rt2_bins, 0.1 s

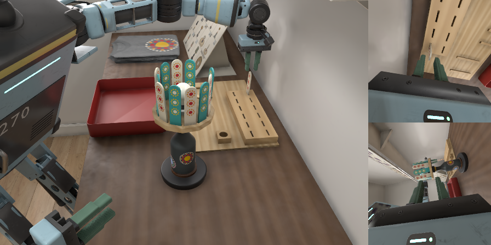R 434 -175 230, 28 96 -1, 0 -1 -100, 30. L 552 622 151, 0 -1 -100, -88 -47 0, 22. Base. Camera 697 -452 695, -29 74 -61, 93 36 -1

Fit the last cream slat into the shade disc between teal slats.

0 128 128 128 128 128 128 186 128 127 118 130 128 128 203 128 128 128
